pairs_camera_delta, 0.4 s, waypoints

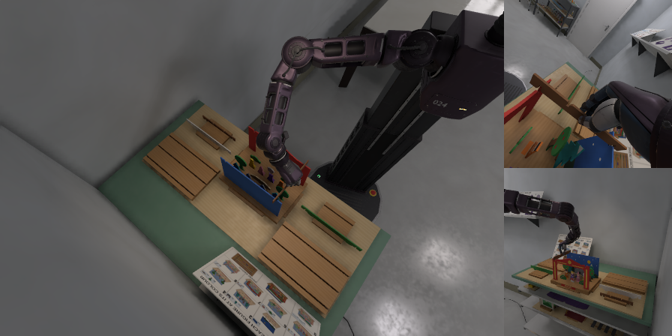R 142 44 952, 5 46 89, 76 56 -33, 0, tips 13 32 104, 21 44 106, 6 44 105, -9 36 47, -18 35 43. Base. Camera 1953, 0 -43 -90

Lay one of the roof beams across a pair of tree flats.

position x=-1 y=+4 z=+10 rotation rx=+0.0 ry=+0.0 rz=+0.0 grip=+1 thumb thumb_x=+1 thumb_y=+13 thumb_z=-5 index index_x=-2 index_y=-7 index_z=-3 middle middle_x=-1 middle_y=-5 middle_z=-2 ring ring_x=+0 ring_y=+0 ring_z=+0 little little_x=+0 little_y=+0 little_z=+0 | base forward=+0 left=+0 turn_left=+0.0
